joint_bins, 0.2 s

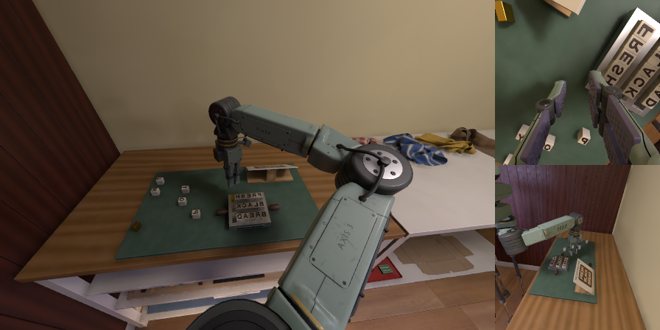R joints 56 107 -79 106 -70 95 114, 691 0 103, 0 0 -100, -88 -48 0, 28. Torso joints 592. Base. Camera 242 -10 514, 78 -9 -62, -11 -99 0

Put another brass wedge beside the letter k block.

117 122 127 107 120 136 54 60 128 128 128 128
